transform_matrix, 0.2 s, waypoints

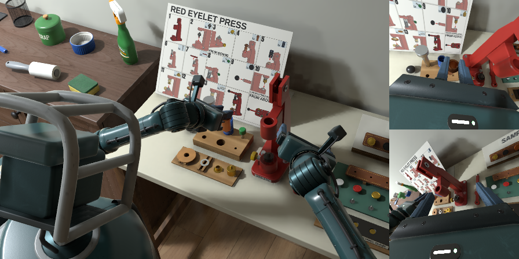R 570 -96 1048, 74 48 -47, 30 -86 -41, 100. L 599 165 971, 82 -2 -57, -1 -100 1, 23. Base. Camera -99 -454 1877, 48 51 -72, 65 -75 -10
right matrix: 0.602 0.302 0.739 0.570 -0.158 -0.862 0.481 -0.096 0.783 -0.406 -0.471 1.048; gripper: 0.100
left matrix: 0.574 -0.014 0.819 0.599 -0.003 -1.000 -0.015 0.165 0.819 0.006 -0.574 0.971; gripper: 0.023
base: 0.000 0.000 0.000

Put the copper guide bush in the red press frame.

right matrix: 0.602 0.303 0.739 0.570 -0.158 -0.862 0.482 -0.096 0.783 -0.407 -0.471 1.048
left matrix: 0.572 -0.079 0.817 0.598 -0.040 -0.997 -0.069 0.133 0.819 0.007 -0.573 1.023; gripper: 0.014
